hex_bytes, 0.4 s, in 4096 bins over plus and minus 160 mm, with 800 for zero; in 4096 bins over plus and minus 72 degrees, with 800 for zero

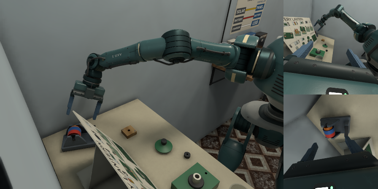R -236 468 581, -33 86 -38, 89 42 19, 90. L 386 334 219, -67 7 74, 73 -7 68, 110. Base. Camera 607, 0 55 84, 100 1 0

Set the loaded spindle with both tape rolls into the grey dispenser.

7FA8077A38008008002F9800800800800800800000800800800
